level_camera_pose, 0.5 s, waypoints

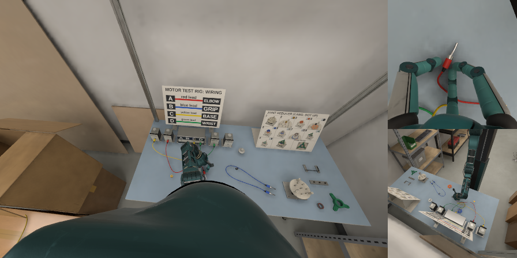R 57 896 290, 11 91 -40, -96 -1 -30, 17, tips 0 -34 152, 8 4 153, -6 3 152. Base. Camera 912, 0 81 59, 100 0 0
R514724322511591460404499470017t500500500i500500500m500500500 B500500500

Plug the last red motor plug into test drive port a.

R514725322510591459404498471000t500510500i497498500m502499501
